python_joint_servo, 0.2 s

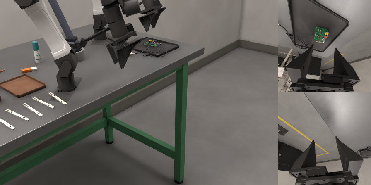R joints 7 -23 127 60 89 -24, 259 -291 951, 27 5 -96, -50 86 -10, 66. L joints 17 -7 119 46 87 -6, 333 213 936, 34 -15 -93, 40 92 -1, 66. Camera 459 -1337 1375, -11 88 -46, 99 10 -4
right.servo_j([0.124, -0.400, 2.214, 1.046, 1.557, -0.411])
right.gripper.move(0.066)
left.servo_j([0.296, -0.120, 2.081, 0.804, 1.524, -0.102])
left.gripper.move(0.066)

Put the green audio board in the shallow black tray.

finish()
